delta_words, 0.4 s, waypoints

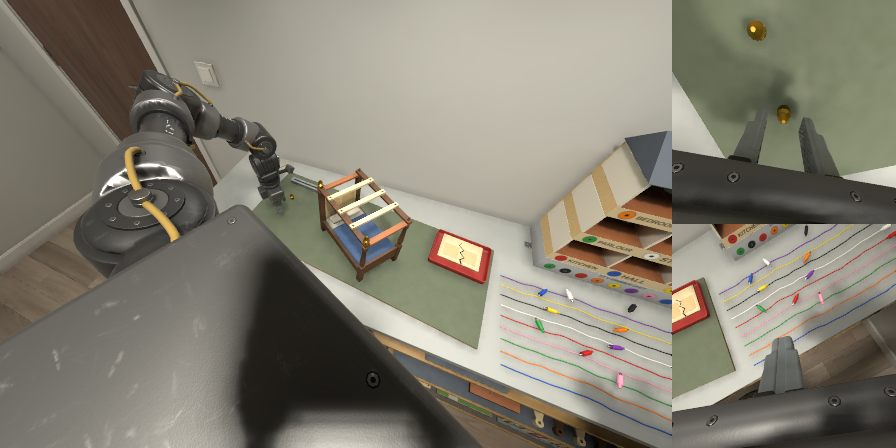R 538 438 -1, 37 82 44, 76 1 -65, 0. L -220 687 597, 0 100 0, 53 0 -85, 35. Base. Head 46 53. Camera 1533, 0 80 60, 100 0 0

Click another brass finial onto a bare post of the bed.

R right 0 open 1 L down 11 tipaway 0 B500500500
